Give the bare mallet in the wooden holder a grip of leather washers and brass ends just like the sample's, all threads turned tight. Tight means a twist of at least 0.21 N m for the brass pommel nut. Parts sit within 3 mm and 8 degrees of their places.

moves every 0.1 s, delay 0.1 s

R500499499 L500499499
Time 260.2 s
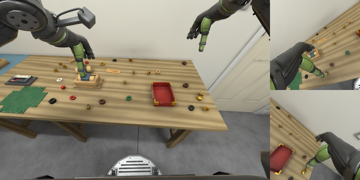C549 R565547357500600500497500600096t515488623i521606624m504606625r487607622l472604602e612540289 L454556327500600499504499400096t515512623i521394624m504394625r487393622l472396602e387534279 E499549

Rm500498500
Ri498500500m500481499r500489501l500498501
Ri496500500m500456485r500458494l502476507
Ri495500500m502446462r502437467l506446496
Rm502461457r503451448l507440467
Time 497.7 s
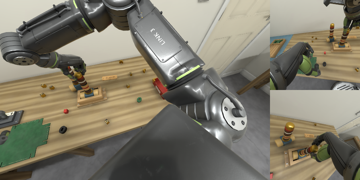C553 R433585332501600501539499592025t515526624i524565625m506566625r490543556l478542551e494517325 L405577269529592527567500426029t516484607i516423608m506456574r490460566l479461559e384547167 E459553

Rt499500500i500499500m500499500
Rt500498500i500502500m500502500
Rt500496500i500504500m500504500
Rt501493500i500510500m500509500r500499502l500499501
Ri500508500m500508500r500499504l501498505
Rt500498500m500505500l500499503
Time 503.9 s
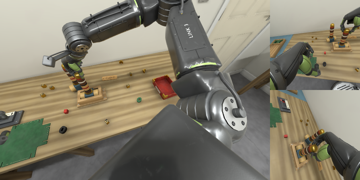C553 R433585333500600501417499555024t515526624i524567625m506565625r490542556l478542551e527520342 L405577269529592527567500426029t516484607i516423608m506456574r490460566l479461559e384547166 E459553

R501500500500554500500
R501500500500556499500e451491477
R501500499500556499500
R501500499501556500500
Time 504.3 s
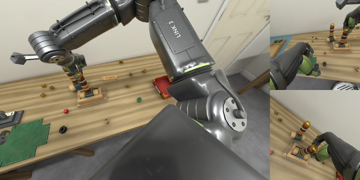C553 R433585333500600500482500598024t515526624i524566625m506564625r490543556l478542551e509515334 L405577270529592527567500426029t516484607i516423608m506456574r490460566l479461559e384547167 E459553

R501500498501551500500e460508479
R501500498500530499500
R501500499499510499500
R502500499499502500500
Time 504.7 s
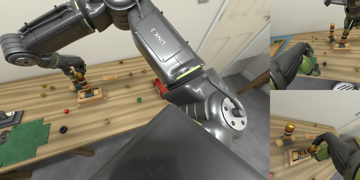C553 R433585333500600502538498592024t514526624i524566625m506565625r490543556l478542551e495517326 L405577270529592527567500426029t516484607i516423608m506456574r490460566l479461559e385547167 E459553

R502500499
hold
Rt503511498i499496499m500496499
Rt501503500i500499500m500499500
Rt500499500i500501500m500501500
Rt500497500i500503500m500503500
Rt500495500i500506500m500507500r500500501
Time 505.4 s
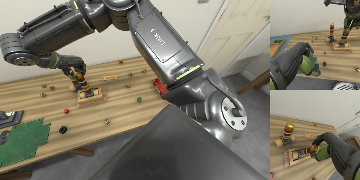C553 R433585332500600501539499592027t513524625i524567625m506566625r490543556l478542551e494517326 L405577270529592527567500426029t516484607i516423608m506456574r490460566l479461559e384547167 E459553

Rt501493500i500508500m500511500r500498503l500500503
Rt501495500m500507500r500498506l501498505
Rt501498500r500499504l501498506
hold
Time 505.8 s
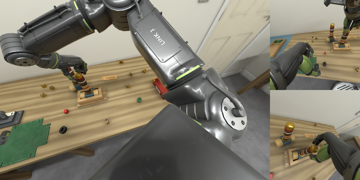C553 R433585332500600501539499592042t514518625i524574625m506576625r490541559l478541554e494517326 L405577269529592527567500426029t516484607i516423608m506456574r490460566l479461559e384547166 E459553

Rm500499500r500500502
R501499500500495500500l500500502
R502499501500475500500r500500502
R502499501500455500500r500500502e533492517
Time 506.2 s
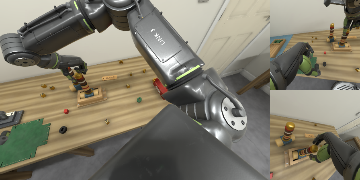C553 R433585332500600501536499593043t515518625i524575625m506575625r490541563l478540558e495517326 L405577269529592527567500426029t516484607i516423608m506456574r490460566l479461559e384547166 E459553

R503499501499446500500r500500502l501499501
R503499500499445500500r500500502e545501523
R501498500499445500500
R501499500500447500500e543512519
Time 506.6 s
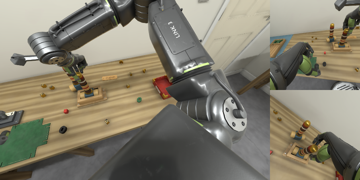C553 R433585333501600500463500593042t515518625i524575625m506575625r490540565l479539560e511515335 L405577269529592527567500426029t516484607i516423608m506456574r490460566l479461559e384547166 E459553

R501500501500451501500
R501499501499456501500e529511510
R500498501499459500500
R500498501499462501500
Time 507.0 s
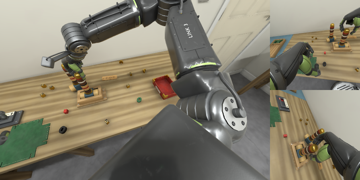C553 R433585332501600501410500543042t515518625i524575625m506575625r490540566l479539560e527520341 L405577269529592527567500426029t516484607i516423608m506456574r490460566l479461559e384547166 E459553

R501499500499464501500e507517507
R501499500500464500500
R500499500500463500500
R501500500500462500500
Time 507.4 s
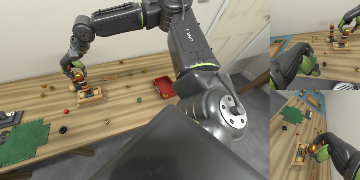C553 R432585333500600501401500488042t515518625i524575625m506575625r490540566l479539560e531528345 L405577269529592527567500426029t516484607i516423608m506456574r490460566l479461559e384547166 E459553

R501499500500458500500e479522501
R500499499500453500500
R500499498500448500500
R500499499500446501500e449510486
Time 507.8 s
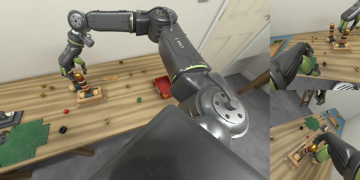C553 R432585333501600501427501432042t515518625i524575625m506575625r490540566l479539560e521538345 L405577269529592527567500426029t516484607i516423608m506456574r490460566l479461559e384547166 E459553

R500499499500445500500
R501499499501444500500
R501499498501455500500
R502499499501477499500
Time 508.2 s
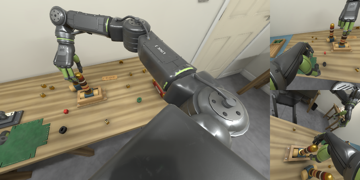C553 R432585333499600500501500400042t515518625i524575625m506575625r490540566l479539560e499542336 L405577269529592527567500426029t516484607i516423608m506456574r490460566l479461559e384547166 E459553

hold
hold
hold
hold
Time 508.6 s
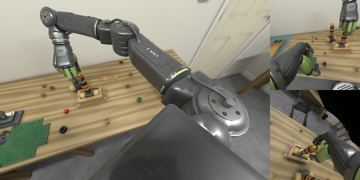C553 R432585333500600501521500402042t515518625i524575625m506575625r490540566l479539560e493542332 L405577269529592527567500426029t516484607i516423608m506456574r490460566l479461559e384547166 E459553

Rt500506500i500496500m500495500
Ri500495500
Rt500506500i500495500m500495500
Rt500506500i500495500m500495500
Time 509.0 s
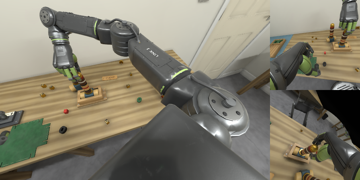C553 R432585333500600501521501402035t515522625i524572625m506571625r490540566l479539560e492542332 L405577269529592527567500426029t516484607i516423608m506456574r490460566l479461559e385547166 E459553

Rt500505500i500496500m500495500
Rt500506500i500495500m500499500
Rt501504499i499499500m500498499
Rt501509497i499497499m500495498r500500498l500500498
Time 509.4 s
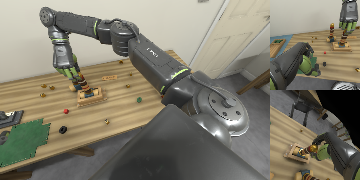C553 R432585333500600501521501402027t515526625i524568626m506568626r490540566l479539560e492542332 L405577269529592527567500426029t516484607i516423608m506456574r490460566l479461559e384547166 E459553

Rt501513496i499495498m500493497r500500497
Rt501510498m500494498r500500497l501500497
R501499499500502500500r500500497
R502499500500521501500r500500497l501501497e522497514
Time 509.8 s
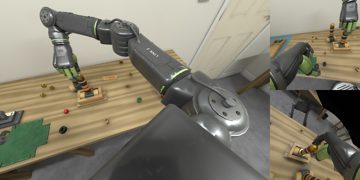C553 R432585333500600501521501402025t515528624i524568625m506568625r490540563l479539558e492542332 L405577269529592527567500426029t516484607i516423608m506456574r490460566l479461559e385547166 E459553

R502499501500542501500r500500497
R503499501500553501500t501511497r500500497l500500498
R503499500500555501500t502512496i499494499m500494498r500501497l500500498e556496523
R502499500500555501500t503514496m499492498l500500498
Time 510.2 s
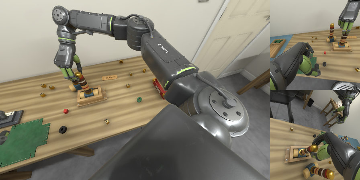C553 R432585333500600502470502405025t514528625i524568625m507568625r490540560l479540555e508541341 L405576269529592527567500426029t516484607i516423608m506456574r490460566l479461559e384547166 E459553

R501499500500554501500m499491497r500501498l500501498e545481508
R501499500500549501500e534474502
R502499500500542501500r499501499l500501499e523470497
R502500500499539501500t505512497m500493498l500501499
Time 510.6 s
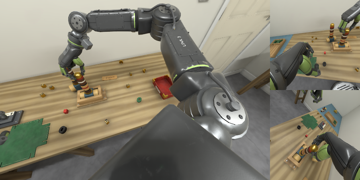C553 R432585333501600501411501454024t513528624i525567625m506568625r490541557l479540552e527534346 L405577269529592527567500426029t516484607i516423608m506456574r490460566l479461559e384547166 E459553

R501500500499537501500t506513497m500493498r500501499
R501500500500536500500r500501499l500501499e497466487
R501501500500535499500i498493498
R501501500500537499500e488487493
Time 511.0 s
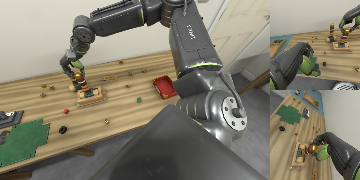C553 R432585332500600500400500508024t513528624i525568625m506566625r490542556l478542551e530520342 L405577269529592527567500426029t516484607i516423608m506456574r490460566l479461559e384547166 E459553

R501501500501541500500e484505500
R501501500501545500500
R501501500500550500500
R501500499500554500500
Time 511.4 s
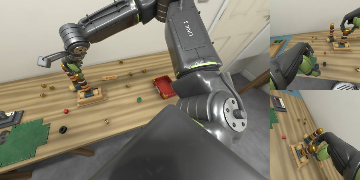C553 R432585332500600500422500563024t514528624i524567625m506566625r490543556l478542551e523517339 L405577269529592527567500426029t516484607i516423608m506456574r490460566l479461559e384547166 E459553

R500500499501556499500e451493478
R500500500501556499500t503515496m500496499
R500500499500556500500e454504476
R500500499500550500500
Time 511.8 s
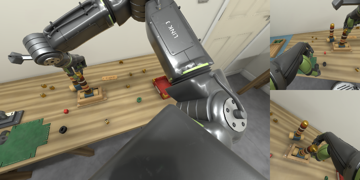C553 R432585333500600501492499600024t515527624i524567625m506565625r490543556l478542551e504514331 L405577270529592527567500426029t516484607i516423608m506456574r490460566l479461559e384547167 E459553

R501500499500530499500
hold
hold
R502500499499501500500t504510498i499496499m500496499
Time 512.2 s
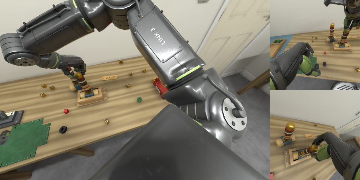C553 R432585333500600501538499592024t514527624i524567625m506567625r490543556l478542551e494516325 L405577270529592527567500426029t516484607i516423608m506456574r490460566l479461559e384547167 E459553

Rt501503500i500499500m500499500
Rt500499500i500501500m500501500
Rt500497500i500504500m500504500
Rt500495499i500506500m500506500
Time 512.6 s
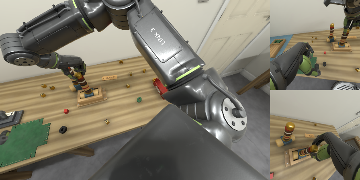C553 R432585332500600501539499592027t513526625i524568625m506567625r490543556l478542551e494516325 L405577270529592527567500426029t516484607i516423608m506456574r490460566l479461559e384547167 E459553

Rt501492499i500507500m500508500r500497503l500499501
Rt501494500i500504500m500505500r500498506l501498505
Rt501497500r500499505l500498504
R502499500500495500500r500500503l501499506
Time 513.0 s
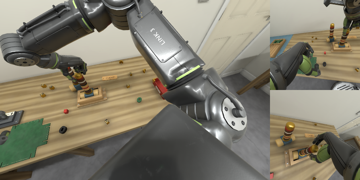C553 R432585332500600501539499592042t514518624i524575625m507575625r490540559l478541553e494516325 L405577269529592527567500426029t516484607i516423608m506456574r490460566l479461559e384547166 E459553

R502499501500475500500t501501500r500500502
R502499501500455500500r500500502l501499503e533491517
R503499501500446500500r500500502
R503499501499445500500r500500502l500500501e545501523
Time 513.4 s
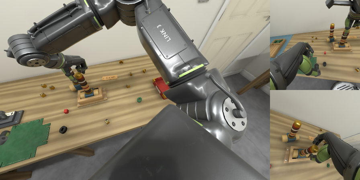C553 R433585332500600501504499600042t515518624i524575625m507575625r490540563l479539558e502514329 L405577269529592527567500426029t516484607i516423608m506456574r490460566l479461559e385547167 E459553

R502499500499445500500r500500502
R501499500500446500500r500500502e543512520
R501499500500451500500
R501499500499456501500
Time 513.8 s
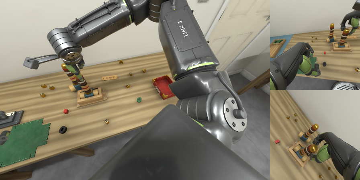C553 R433585332501600501429500570042t515518624i524575625m507575625r490540565l479539559e521517339 L405577269529592527567500426029t516484607i516423608m506456574r490460566l479461559e384547166 E459553

R500499501499459501500
R500499501499462500500e514518508
R501499501500463500500
R501499500500463501500
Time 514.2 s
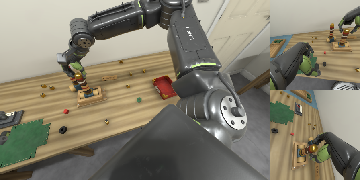C553 R432585332501600500401500515042t515518624i524575625m507575625r490540566l479539559e530525343 L405577269529592527567500426029t516484607i516423608m506456574r490460566l479461559e384547166 E459553

R501499500500462500500
R500500500500460500500
R500500499500456500500
R500499499500451500500
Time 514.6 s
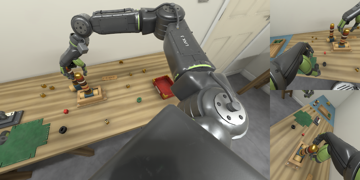C553 R432585333500600501409501459042t515518624i524575625m507576625r490540566l479539559e528536346 L405577269529592527567500426029t516484607i516423608m506456574r490460566l479461559e384547166 E459553

R500499499500447500500e454513490
R500499499500445500500
R501499499500445500500
R501500499501445500500
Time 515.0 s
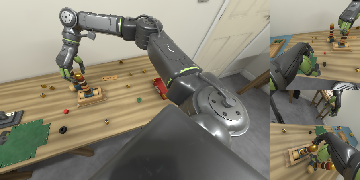C553 R432586333500600500464500407042t515518624i524575625m507576625r490540566l479539559e509543342 L405577269529592527567500426029t516484607i516423608m506456574r490460566l479461559e384547166 E459553

R501499499501459500500e455494472
R502498498501482499500
R503498500501496500500
R503499501
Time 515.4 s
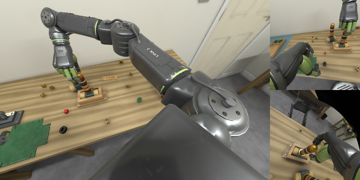C553 R432585332500600500520500402042t515518624i524575625m507576625r490540566l479539559e493542333 L405577269529592527567500426029t516484607i516423608m506456574r490460566l479461559e385547166 E459553

hold
R502499500
R502499500
R502499501
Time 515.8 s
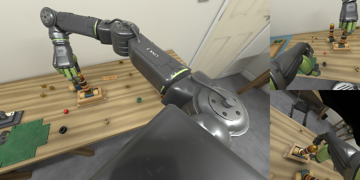C553 R432585332500600500521500402042t515518624i524575625m507576625r490540566l479539559e493542332 L405577269529592527567500426029t516484607i516423608m506456574r490460566l479461559e384547166 E459553

hold
hold
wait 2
R502499499
R503499499
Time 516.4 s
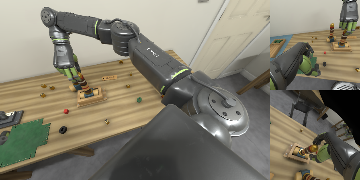C553 R432585333500600500521500402042t515518624i524575625m507576625r490540566l479539559e493542332 L405577269529592527567500426029t516484607i516423608m506456574r490460566l479461559e384547166 E459553

hold
hold
Rm500499500
Rt500504500i500496500m500495500
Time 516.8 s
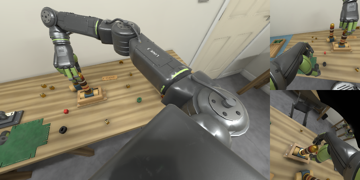C553 R433585333500600500521500402042t515518624i524575625m507575625r490540566l479539559e493542333 L405577269529592527567500426029t516484607i516423608m506456574r490460566l479461559e384547166 E459553

hold
Rt500504500i500496500m500495500
Rt500503500i500496500m500495500
Rt500503500m500495500
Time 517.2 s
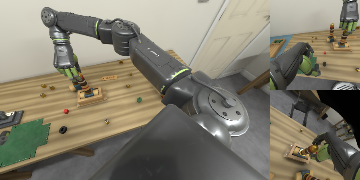C553 R433585333500600500521500402033t515523624i524571625m506570625r490540566l479539559e493542333 L405577269529592527567500426029t516484607i516423608m506456574r490460566l479461559e384547166 E459553

Rt500503500i500496500m500501500
Rt500504500i500496500
Rt500504500
Rt500501500i500501500
Rt500506499i499497499m500495499r500500499l500500499
